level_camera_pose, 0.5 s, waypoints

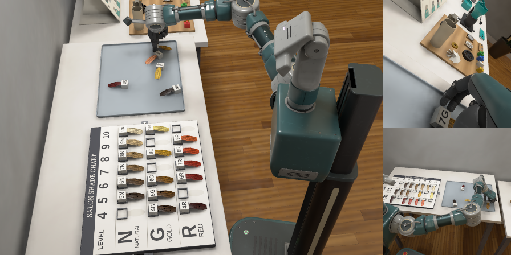R -151 1041 1443, 0 100 0, -3 0 100, 30, tips 15 24 124, 24 69 125, 6 68 125, -10 40 66, -21 39 60. Base. Camera 1070, 0 73 69, 100 0 0
R462760611500600500497500600030t500500500i500500500m500500500r500500500l500500500 B500500500

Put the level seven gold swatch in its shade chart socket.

R462761611500600500497500600025t501503500i500493500m500498500
